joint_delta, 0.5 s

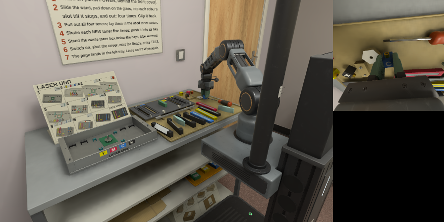R joints 25 51 71 0 58 59, 577 -238 45, 0 0 -100, -99 -11 0, 23. Torso joints 496. Base. Camera -320 710 495, 76 -51 -40, -57 -82 -4

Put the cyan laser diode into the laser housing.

R421403613501484483493 B500500500
